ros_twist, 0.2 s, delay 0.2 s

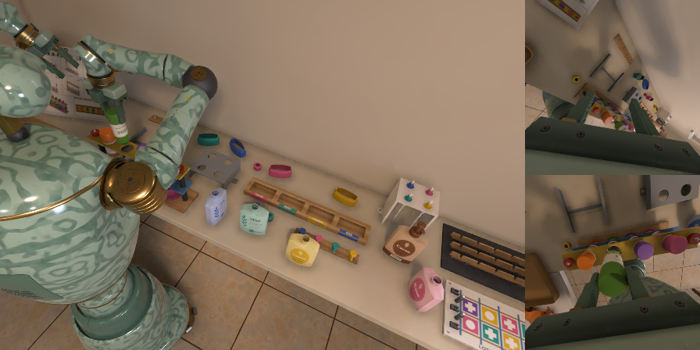R 353 -5 303, 0 2 -100, -23 -97 -2, 43. L 509 242 339, 20 -51 -84, 28 -79 54, 62. Base. Camera -314 -554 902, 67 7 -74, 18 -98 8

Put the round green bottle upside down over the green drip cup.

right_twist: {linear: {x: 0.000, y: 0.000, z: 0.000}, angular: {x: 0.00, y: 0.00, z: 0.00}}
right_gripper: {position: 0.039}
left_twist: {linear: {x: -0.011, y: 0.102, z: -0.010}, angular: {x: 0.82, y: -0.37, z: -0.69}}
left_gripper: {position: 0.062}
cmd_vel: {linear: {x: 0.000, y: 0.000}, angular: {z: 0.00}}
